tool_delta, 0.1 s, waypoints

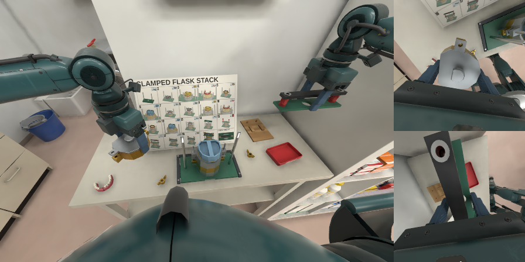R 371 256 386, 1 100 0, 11 0 -99, 52. L -186 307 252, 0 100 -1, 88 0 -47, 81. Base. Head -7 46. Camera 501, 0 72 70, 100 0 0

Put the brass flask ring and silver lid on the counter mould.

R500500496501500500488 L523535454501501524489 B499500500 E501500
